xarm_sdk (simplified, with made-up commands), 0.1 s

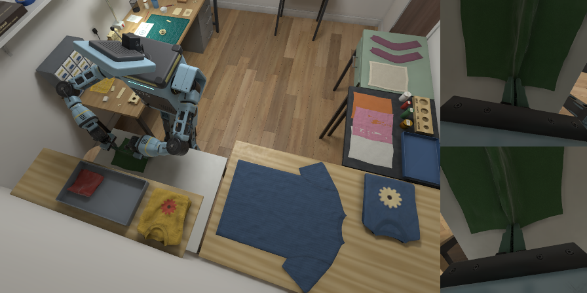R 395 -242 38, -1 6 -100, 99 10 0, 2. L 367 -5 39, 0 -6 -100, -100 -9 0, 2. Base. Camera 686 805 1382, -39 -24 -89, -41 91 -7
right.set_servo_cartesian([394.8, -241.7, 38.2, -179.9, -3.3, 95.9])
right.set_gripper_position(19)
left.set_servo_cartesian([366.6, -4.6, 38.6, 179.7, -3.5, -84.6])
left.set_gripper_position(19)
base.move(0.0, 0.0, 0.0)

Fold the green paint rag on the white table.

right.set_servo_cartesian([394.8, -241.7, 57.2, -179.9, -3.3, 94.9])
right.set_gripper_position(9)
left.set_servo_cartesian([367.9, -4.1, 58.6, 179.7, -3.5, -85.6])
left.set_gripper_position(15)
